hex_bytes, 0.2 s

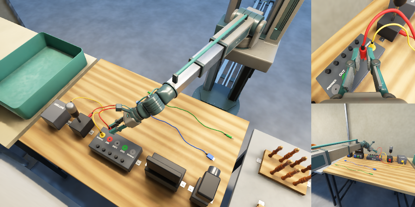R -199 813 421, -81 55 -20, -21 5 98, 13. Base. Camera 954, -1 83 56, 100 1 0

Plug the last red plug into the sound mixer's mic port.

8017F087A8338E3793FFF800800800
